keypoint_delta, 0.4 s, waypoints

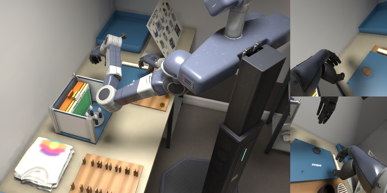R -4 1114 1288, -30 89 34, -65 -45 62, 31, tips 15 23 125, 24 70 125, 6 70 126, -10 40 66, -22 39 60. L -227 1052 1271, 0 100 8, 77 5 -64, 34, tips 15 -22 124, 21 -71 125, 4 -72 125, -12 -72 121, -28 -74 109. Base. Camera 2055, 0 72 69, 100 0 0

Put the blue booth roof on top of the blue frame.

R501577491490492516508491517t500500500i500500501r500500500l500500500 L521592557506499518487500487t500499500i500501500m500500500r500500500l500500500 B500500500
